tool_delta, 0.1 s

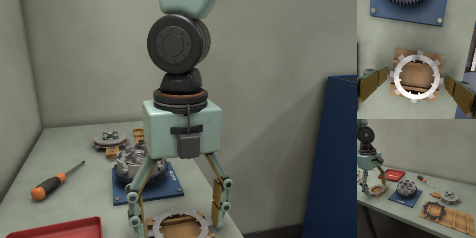R 2 368 455, 0 100 0, 97 0 24, 139. Base. Camera 395, 0 32 95, 100 0 0

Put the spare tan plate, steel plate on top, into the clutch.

R500500500500500500500 B500500500
